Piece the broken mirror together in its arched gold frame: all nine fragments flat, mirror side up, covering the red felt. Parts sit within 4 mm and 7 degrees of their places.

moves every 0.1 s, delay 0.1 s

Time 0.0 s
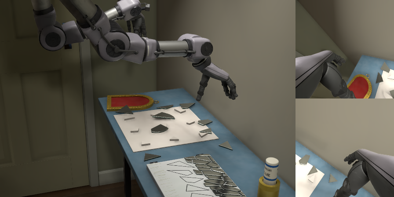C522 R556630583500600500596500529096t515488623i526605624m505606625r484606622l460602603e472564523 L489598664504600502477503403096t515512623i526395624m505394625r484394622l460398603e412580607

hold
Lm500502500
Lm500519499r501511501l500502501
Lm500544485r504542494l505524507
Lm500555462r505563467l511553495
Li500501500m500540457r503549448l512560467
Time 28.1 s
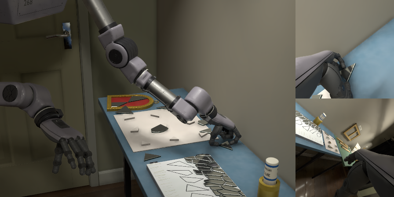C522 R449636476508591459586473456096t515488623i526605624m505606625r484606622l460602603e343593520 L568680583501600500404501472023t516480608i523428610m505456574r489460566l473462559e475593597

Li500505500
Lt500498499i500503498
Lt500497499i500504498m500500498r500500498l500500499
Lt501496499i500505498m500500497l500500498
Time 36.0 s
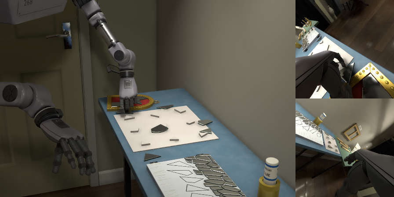C522 R449636476508591459586473456096t515488623i526605624m505606625r484606622l460602603e343593520 L473676659503598522497478598034t515487612i524420612m505457574r489460566l473462559e428558689

hold
hold
L500500500500499500500t501496497i500504497
L500501500t501495497i500505497
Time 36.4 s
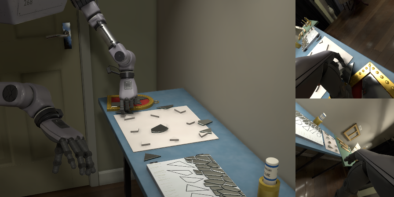C522 R449636476508591459586473456096t515488623i526605624m505606625r484606622l460602603e343593520 L473676659503598522497478598032t515486611i524421612m505457574r489460566l473462559e428558689

Lt500495497
Lt500498501i500502500
Lt500497500i500505499m500500498r500500498l500500499
Lt501495500m500500497r500500497l500500498
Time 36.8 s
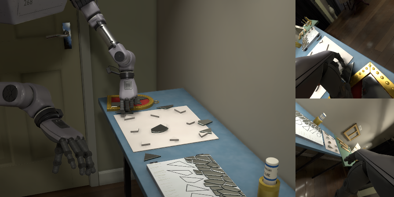C522 R449636476508591459586473456096t515488623i526605624m505606625r484606622l460602603e343593520 L473676659503598522496478598030t515484610i524423610m505457574r489460566l473462559e428558689

Lt501496499m500500497r500500497l500500497
L500500500i500504499m500500498r500500498
L500498500t500495499m500500498
L500495499i500505498r500499498l500499499
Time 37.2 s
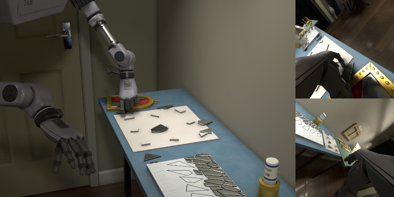C522 R449636476508591459586473456096t515488623i526605624m505606625r484606622l460602603e343593520 L473676659503598522496478598030t516484609i524423610m505457571r489460563l473462556e428558689

L500492498t500494499i499506498m500500498
L500491498t500493498i499507498
Lt500493498i499506499r500500499l500500499
L500498499t500501500i500500501m500500505r500501505l500501504
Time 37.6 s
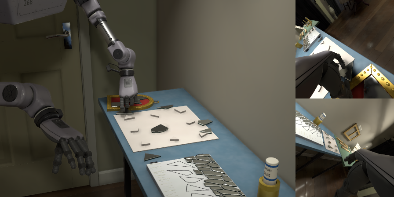C522 R449636476508591459586473456096t515488623i526605624m505606625r484606622l460602603e343593520 L473673659503597522496478597016t516475607i523432608m505457569r488459561l473461555e430555691

L500500499t500500501i500501502
Lt500500501i500503502
L500500500t500497501
Lt500496500i500505500m500500501
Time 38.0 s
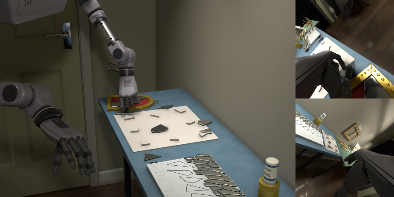C522 R449636476508591459586473456096t515488623i526605624m505606625r484606622l460602603e343593520 L473673658503598522496478598015t516475608i523434610m505457574r489460566l473462559e430555691

Lt500496500i500505500
Li500505500
Lt500498500i500505500
Lt500497500i500505500
